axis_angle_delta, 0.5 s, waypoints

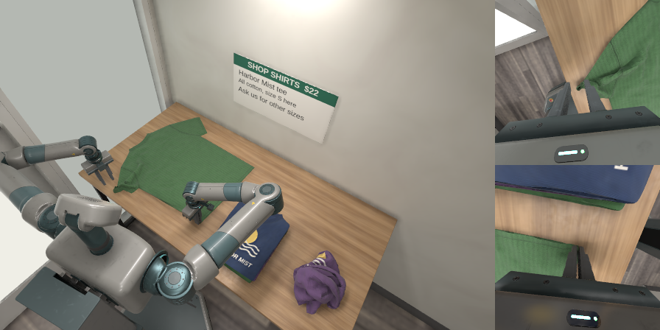R 433 -58 30, 0 0 -100, -99 17 0, 5. L 409 457 87, 0 0 -100, 94 -33 0, 35. Base. Camera -102 -517 1319, 58 24 -78, 42 -91 4

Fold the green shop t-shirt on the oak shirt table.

right position: 0.0 0.0 0.0; gripper: 0.6
left position: -0.1 0.1 0.0; rotation: -0.01 0.02 1.00 3.9; gripper: 3.5
base: 0.0 0.0 0.0
